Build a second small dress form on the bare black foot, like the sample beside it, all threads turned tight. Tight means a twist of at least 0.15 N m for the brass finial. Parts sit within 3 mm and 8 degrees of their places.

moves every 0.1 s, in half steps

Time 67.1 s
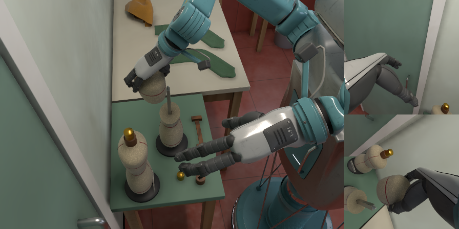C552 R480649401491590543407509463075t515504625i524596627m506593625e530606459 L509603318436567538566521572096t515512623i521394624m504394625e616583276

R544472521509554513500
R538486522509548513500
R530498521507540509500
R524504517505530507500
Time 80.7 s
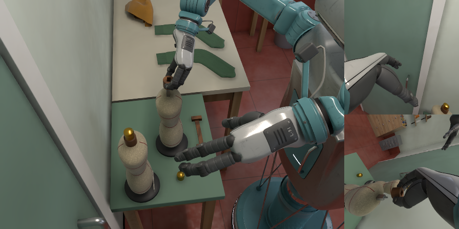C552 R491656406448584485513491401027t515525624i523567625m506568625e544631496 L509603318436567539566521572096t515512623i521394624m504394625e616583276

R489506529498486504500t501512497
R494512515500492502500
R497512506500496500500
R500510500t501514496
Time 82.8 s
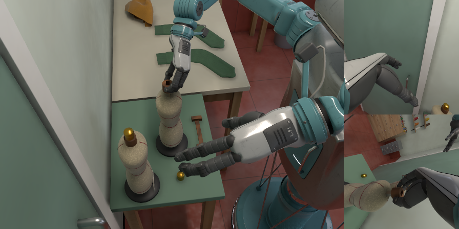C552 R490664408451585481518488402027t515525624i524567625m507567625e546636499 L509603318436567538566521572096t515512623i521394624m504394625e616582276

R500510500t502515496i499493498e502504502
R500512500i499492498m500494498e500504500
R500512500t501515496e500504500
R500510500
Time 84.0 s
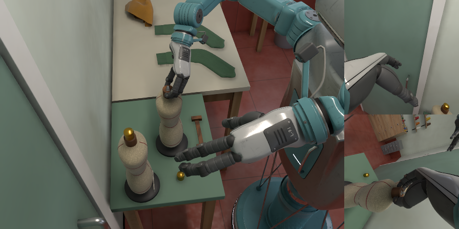C552 R490669408451585481518488402027t515526624i524567625m507568625e547638499 L509603318436567538566521572096t515512623i521394624m504394625e616582276

R500500500t501511498i499494499m499495499
Rt501504500i500498500m500498500
Rt500499500i500501500m500501500
Rt500499500
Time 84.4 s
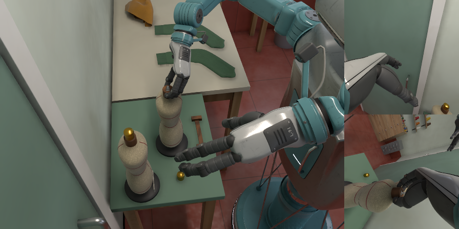C552 R490669408451585481518488402030t515524624i524568625m507569625e547638499 L509603318436567538566521572096t515512623i521394624m504394625e616582276

Rt500498500i500502500m500502500
Rt500498500i500502500m500502500
Rt501494500i500506500m500506500
Rt501489500i500511500m500511500
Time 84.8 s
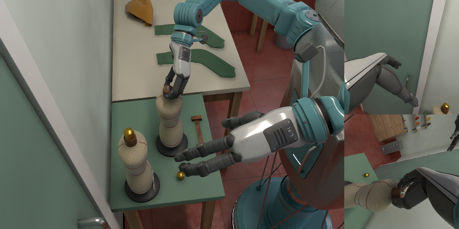C552 R490669408451585481518488402038t515520624i524573625m507574625e547638499 L509603318436567538566521572096t515512623i521394624m504394625e616582276

Rt500491500i500510500m500509500
hold
Rt500502500i500499500m500498500
R502496500
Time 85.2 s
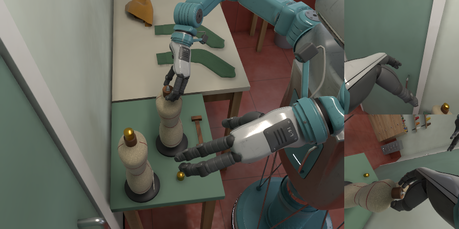C552 R490669408451585481518488402050t515514624i524579626m507579625e547638499 L509603318436567538566521572096t515512623i521394624m504394625e616582276

R504490500
R510482501
R516478502
R524478499500506496500
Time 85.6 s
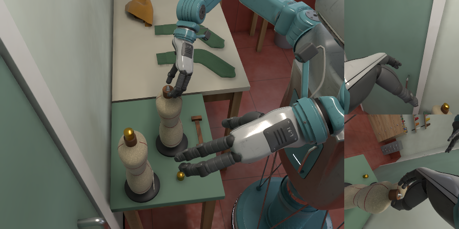C552 R493666409451585481518488402047t515516624i524578626m507578625e548637500 L509603318436567538566521572096t515512623i521394624m504394625e616582276

R531484493503512492500
R536498482503518488500
R539514472502524482500
R537540462503532476500
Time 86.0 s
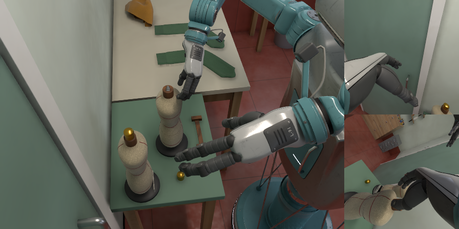C552 R501667405458590489502489401047t515516624i524578626m507578625e547634499 L509603318436567538566521572096t515512623i521394624m504394625e616582276

R530562451503540472500e458488463
R518582444501546472500e445494450
R509594441499548472500e437516438
R497602439497550473500e433536430
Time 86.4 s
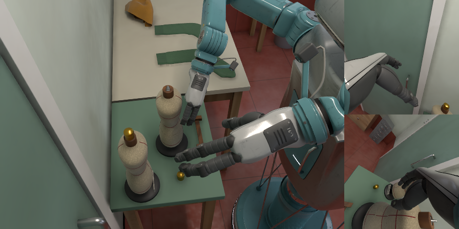C552 R505685394476597502468494405047t515516624i524578626m507578625e537634489 L509603318436567538566521572096t515512623i521394624m504394625e616583276

R487606440495550477500e438550425
R480610441494550479500e446562423
R476612443494550481500e455574420
R476606449494548485500e468576428
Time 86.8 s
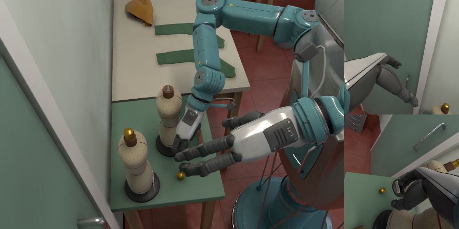C552 R501708382492600504437498423047t515516624i524578626m507578625e525646473 L509603318436567538566521573096t515512623i521394624m504394625e616582276

R477598457493546489500e479574437
R480582466493538491500e490564449
R483568472495530493500e496554461
R486548482496522496500e499536470
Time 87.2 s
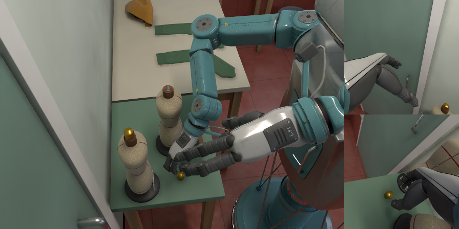C552 R498724374499600501419500441047t515516624i524578626m507578625e522659461 L509603318436567538566521572096t515512623i521394624m504394625e616582276

R493532489496516496500
R496516496
hold
hold
hold
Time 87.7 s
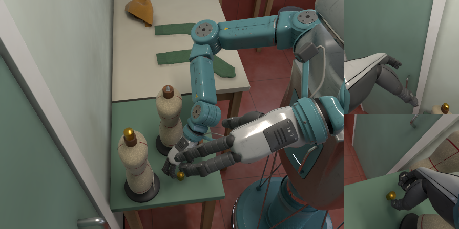C552 R497727373500600500416500445047t515516624i524578626m507578625e522663459 L509603318436567538566521572096t515512623i521394624m504394625e616582276

R500506500
R500516500
R500528498
R500534498
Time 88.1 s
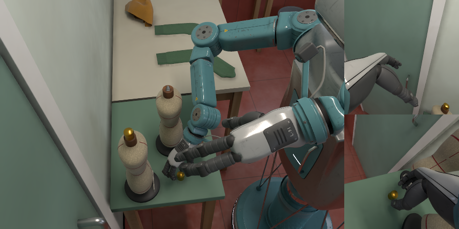C552 R497731373500600500416500445047t515516624i524578626m507578625e522664458 L509603318436567538566521572096t515512623i521394624m504394625e616582276

R500534500
R500530502
R500522500
R500512500
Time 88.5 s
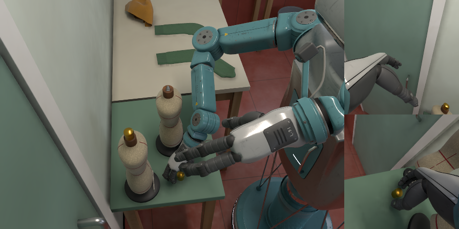C552 R497736373500600500416500445047t515516624i524578626m507578625e523668458 L509603318436567538566521572096t515512623i521394624m504394625e616582276

R500506500
hold
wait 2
Rt500505500i500494500m500494500
Rt500511500i500488500m500489500
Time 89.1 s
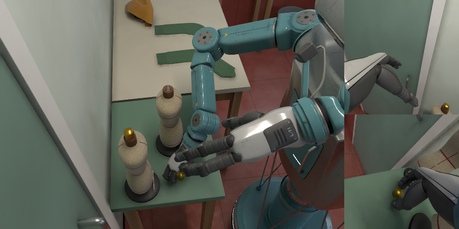C552 R497737373500600500416500445044t515517624i524576626m507576625e524669458 L509603318436567538566521572096t515512623i521394624m504394625e616582276

Rt500511500i500487500m500488500
Rt500510500i500494500m500494500
Rt500504500i500496500m500495500
Rt500502499i499496499m500498499
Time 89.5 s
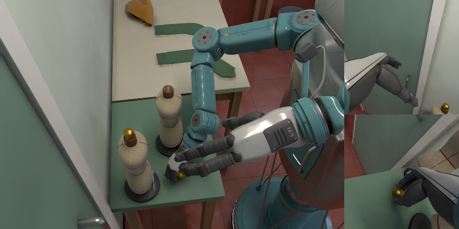C552 R497737373500600500416500445024t515528625i524566626m507566626e524669458 L509603318436567538566521572096t515512623i521394624m504394625e616582276

Rt501511496i498491497m499493497
Rt502520493i498488496m499490496
R500496500t502521494
R500492500t502521493
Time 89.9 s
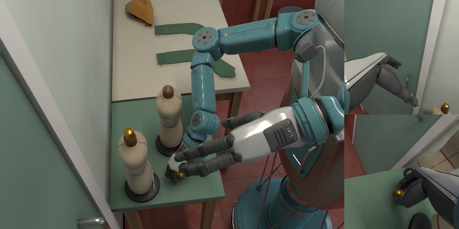C552 R497736373500600500416500445020t515529624i524563625m506563625e524669458 L509603318436567538566521572096t515512623i521394624m504394625e616582276

R502482500502498502500i498489497
R504470500502496500500t502520494i498490497e492476503
R506454501502492500500t502518495e489462507
R506436503504486498500
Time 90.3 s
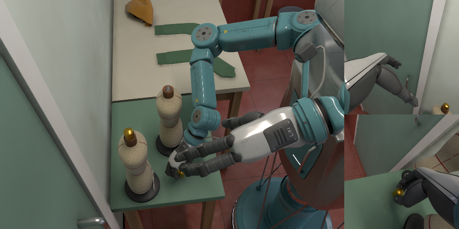C552 R498731373500600501418500442020t515529624i524564625m506563625e522664458 L509603318436567538566521572096t515512623i521394624m504394625e616583276

R507418505506478499500t501516495i499490497m500493497
R507402507508470499500t501515495i499491497m500494497
R505392511508464497500t501514496m500494498
R502384514509458495500t501513496i498492498
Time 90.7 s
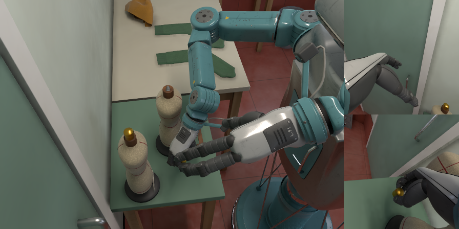C552 R499711375500600506431504427020t515529624i524563625m506564625e521651462 L509603318436567538566521572096t515512623i521394624m504394625e616583276

R498380520507454495500t502515496e507416525
R493380523507450495500m500493497
R487384529505448494500
R484390536503446494500
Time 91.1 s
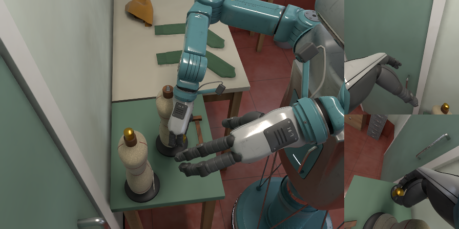C552 R498687380500599511461510409020t515529624i524564625m506564625e523636468 L509603318436567538566521572096t515512623i521394624m504394625e616582276

R481394544498444496500
R480400552496444496500
R479410560494444495500t501514496m500494498
R478422566494444495500
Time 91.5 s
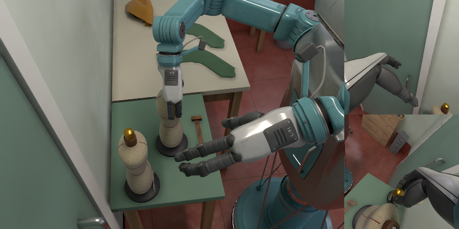C552 R494666391498600509500509400020t515529624i524564625m506564625e525632471 L509603318436567538566521572096t515512623i521394624m504394625e616582276

R480438568493448495500
R483456564492452497500
R486474557494460497500e502494500
R489490547496470498500e498498498
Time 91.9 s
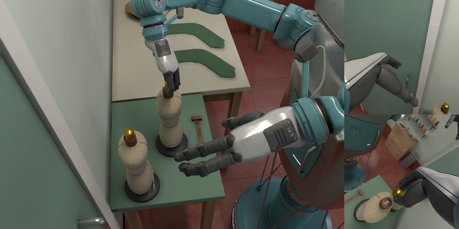C552 R491656403499600502534502406020t515529624i524564625m506564625e525632472 L509603318436567538566521572096t515512623i521394624m504394625e616582276

R492500533498480498500e500504500
R494510521498488498500
R497510512500494500500
R500512504
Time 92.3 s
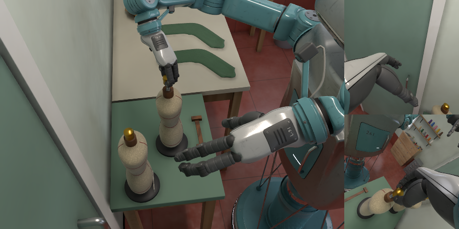C552 R490657409499600500544500410020t515529624i524564625m506564625e525633472 L509603318436567538566521572096t515512623i521394624m504394625e616582276

R500508500
hold
R500500500500500500500
R500500500
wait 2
R500502500
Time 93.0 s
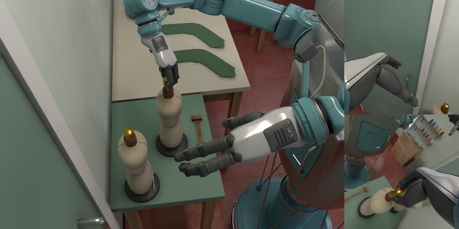C552 R490658409499600500544501410020t515529624i524564625m506564625e525634472 L509603318436567538566521572096t515512623i521394624m504394625e616582276

R500504498498500498500
R500508498
R500510498
R500512498
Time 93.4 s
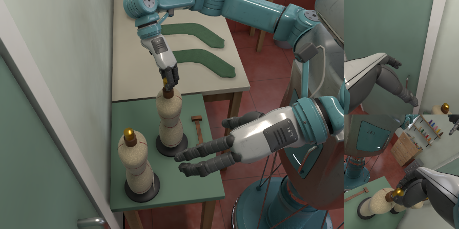C552 R490660408500600500544500410020t515529624i524564625m506564625e525635472 L509603318436567538566521572096t515512623i521394624m504394625e616582276

R500512500
R500512500
R500510500
R500508500
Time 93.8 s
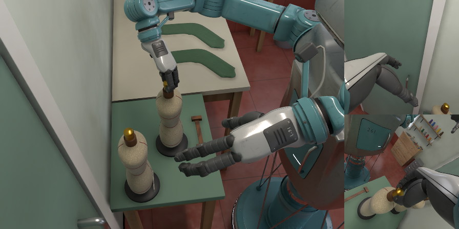C552 R490662408500600500544500410020t515529624i524564625m506564625e525636473 L509603318436567538566521572096t515512623i521394624m504394625e616582276

R500506500
R500498500
R500498500
hold
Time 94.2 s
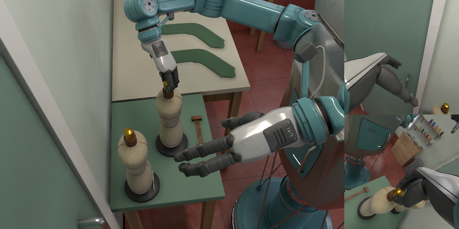C552 R490662408500600500544500410020t515529624i524564625m506564625e525636473 L509603318436567538566521572096t515512623i521394624m504394625e616582276

hold
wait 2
R500500500498522500500
R500500500500548500500
R500500502500574500500
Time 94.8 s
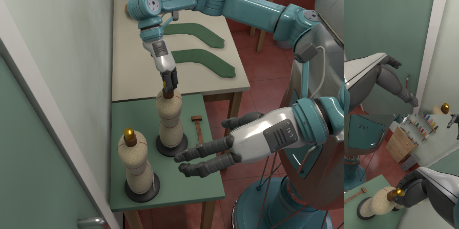C552 R490662408500600499529499404020t515529624i524564625m506564625e527636477 L509603318436567538566521572096t515512623i521394624m504394625e616582276

R500500502500592500500e543490563
R502500500500604500500
R502500500500608500500
R500500500498608500500
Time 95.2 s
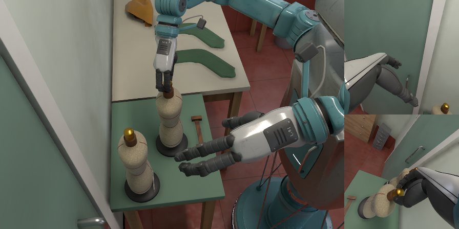C552 R490662408500600500460500408020t514529624i524563625m506564625e536633488 L509603318436567538566521572096t515512623i521394624m504394625e616582276

R500500500498608500500e515468510
R500500500500610500500
R498500498500610500500
R496500498498590500500e477464457
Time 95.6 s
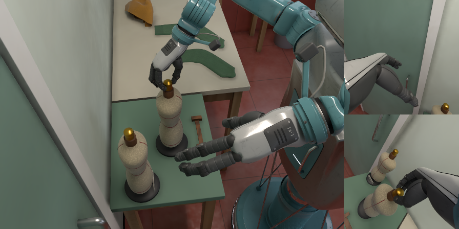C552 R490662408500600500407500463020t514529624i524563625m506564625e536627486 L509603318436567538566521572096t515512623i521394624m504394625e616582276

R500500500500496500500
hold
hold
hold
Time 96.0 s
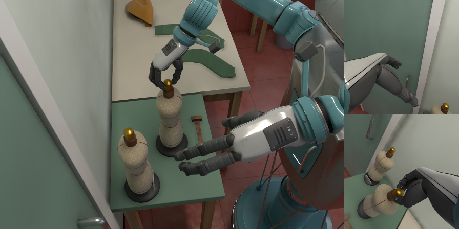C552 R490662409499600500408499461020t515529624i524564625m506564625e536626486 L509603318436567538566521572096t515512623i521394624m504394625e616582276

hold
hold
R500500502500522500500
R498500500500548500500
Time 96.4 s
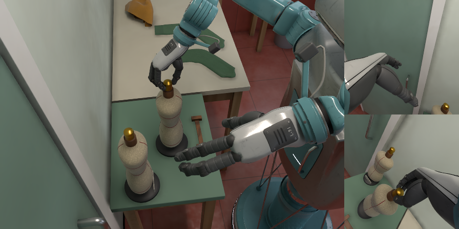C552 R490662409499600500406500466020t515529624i524563625m506564625e536626486 L509603318436567538566521572096t515512623i521394624m504394625e616582276

R498500496500574500500
R498500496500592500500
R498500498500598500500
R498500500502594500500e475452417
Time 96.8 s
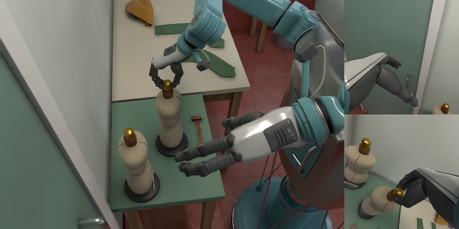C552 R489662408500600500403500525020t514529624i524563625m506564625e529621473 L509603318436567538566521573096t515512623i521394624m504394625e616582276

R498500500502576500500e492440431
R498500500502554500500e502446448
R500500500500530500500
hold
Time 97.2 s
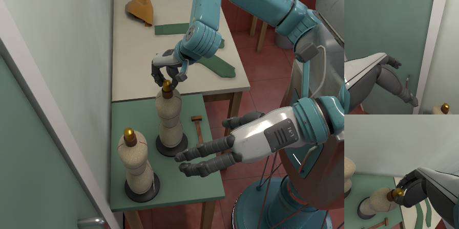C552 R489662408500600501422500562020t514529624i524563625m506564625e528611462 L509603318436567538566521573096t515512623i521394624m504394625e616582276

hold
hold
hold
R500500500500496500500t501507499i499496499m500497499e506490501
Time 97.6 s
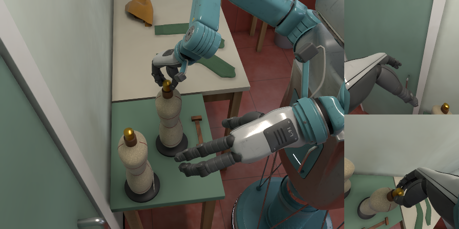C552 R489662408500600501422500563020t514529624i524563625m506564625e528611462 L509603318436567538566521572096t515512623i521394624m504394625e616582276

R500500500500490500500t499500500i500499500m500499500e511482505
R500500502498472498500t500499500i500501500m500501500e517486524
R500500502496448496500t500499500i500502500m500502500
R500500502495420489500t500499500i500503500m500503500
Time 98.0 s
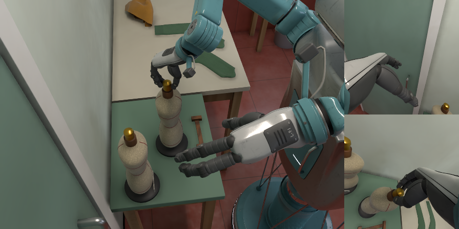C552 R489662408502600500408502539024t514527624i524565626m506565625e531609467 L509603318436567539566521572096t515512623i521394624m504394625e616582276

R498500502496398481500t500498500i500503500m500503500
R498500502499388478500t500497500i500503500m500503500
R498500500501384476500t500498500i500503500
R498500498504382480500
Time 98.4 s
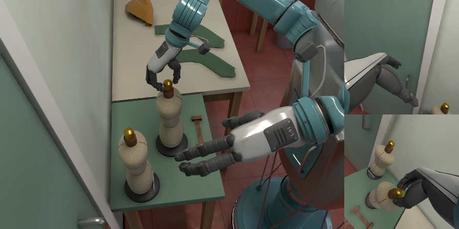C552 R490662408517598507409518462030t514524624i524569626m506569625e534618480 L509603318436567538566521572096t515512623i521394624m504394625e616582276

R498500498506380487500t501500500m500501500
R500500498505378494500e485528492
R502500498502376498500
R504500498500378500500
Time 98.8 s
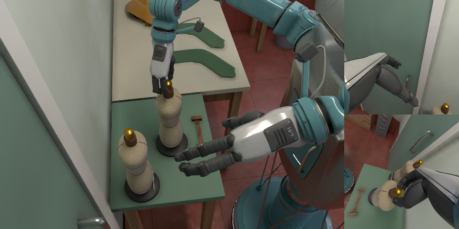C552 R489662408507597522471523407030t515524624i524570626m506569625e531625479 L509603318436567538566521572096t515512623i521394624m504394625e616582276

R504502500500378500500e470522460
R502502500500378502500
R502500500500378502500e472502445
R502500500500382500500
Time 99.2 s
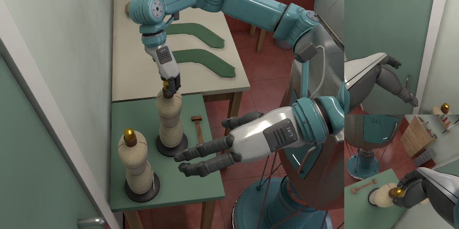C552 R489662408488597519553522418030t515524624i524570626m506570625e525628469 L509603318436567538566521572096t515512623i521394624m504394625e616583276

R502500502500390500500e480494443
R502502502500414500500
R500500502502438502500
R500500502502466500500e498494484
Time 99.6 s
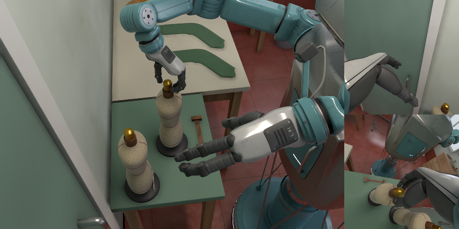C552 R489662408480597509588522459030t515524624i524570626m506570625e522628460 L509603318436567538566521573096t515512623i521394624m504394625e616582276

R500500500500488500500
hold
hold
hold
R500500500500504500500t500505500i500494500m500495500
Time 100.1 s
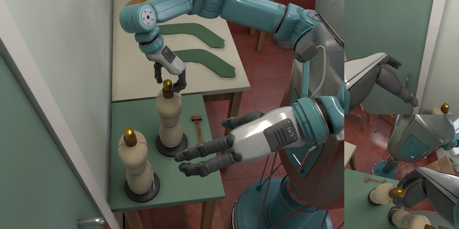C552 R489662408480597509589522461030t515524624i524570626m506570625e522627459 L509603318436567538566521572096t515512623i521394624m504394625e616582276

R500500500500506500500
R500500500500506500500i500494500m500495500
R498500500500510500500t501500500i500498500m500499500
R498500500500528500500t501509497i499495498m500496498
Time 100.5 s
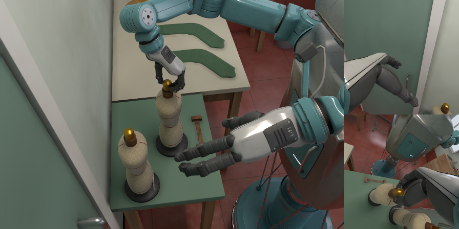C552 R489662408480597510587522456023t515527624i524564626m506565626e522627460 L509603318436567538566521572096t515512623i521394624m504394625e616582276

R498500500500550500500t502519495i499491497m500492497
R500500500500578500500t502522493i498490496m499491496e515494542
R498500498502600502500
R498500498502612502500i498489497m499490496
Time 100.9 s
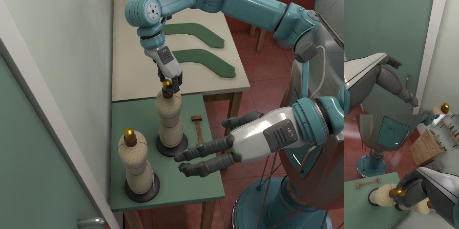C552 R489662408487597519554523419019t514530624i523563625m506565625e525626467 L509603318436567538566521572096t515512623i521394624m504394625e616582276

R496500500500616500500t503519494i499490497e530486556
R496500502498618500500
R498500502498620500500t503518494i499491497e533472542
R498500500500620500500t503517495m500491497
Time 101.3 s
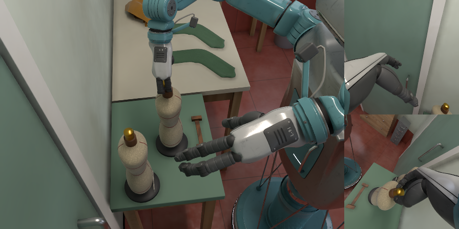C552 R489662409505597523475523406019t514529624i524563625m506564625e531622478 L509603318436567538566521572096t515512623i521394624m504394625e616582276

R498498502500620500500t503516495i498492498m500492497
R498498502500620502500
R498500502498614502500t503515496e511462491
R498500500498588502500i499492498m500493498
